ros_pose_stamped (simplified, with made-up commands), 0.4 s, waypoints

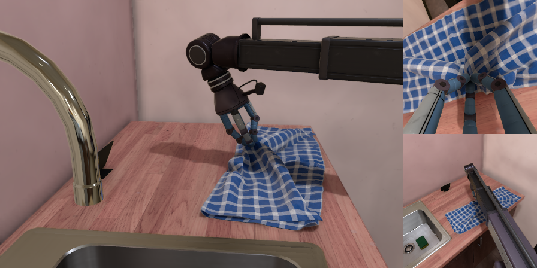R 195 -648 61, -30 34 -89, 91 -18 -37, 2, tips 0 -9 148, 9 5 147, -7 5 148. Camera 896 -37 369, -63 -71 -30, -75 66 -1
pose: {position: {x: 0.1947, y: -0.6483, z: 0.0606}, orientation: {x: -0.766, y: -0.599, z: 0.013, w: 0.232}}
gripper: {position: 0.0025}
thumb: {thumb_x: 0.0000, thumb_y: -0.0086, thumb_z: 0.1481}
index: {index_x: 0.0088, index_y: 0.0055, index_z: 0.1474}
middle: {middle_x: -0.0073, middle_y: 0.0049, middle_z: 0.1484}

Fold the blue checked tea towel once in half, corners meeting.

pose: {position: {x: 0.2004, y: -0.6563, z: 0.0527}, orientation: {x: -0.772, y: -0.604, z: 0.011, w: 0.198}}
gripper: {position: 0.0000}
thumb: {thumb_x: 0.0000, thumb_y: 0.0036, thumb_z: 0.1420}
index: {index_x: -0.0026, index_y: -0.0022, index_z: 0.1399}
middle: {middle_x: 0.0069, middle_y: -0.0038, middle_z: 0.1400}
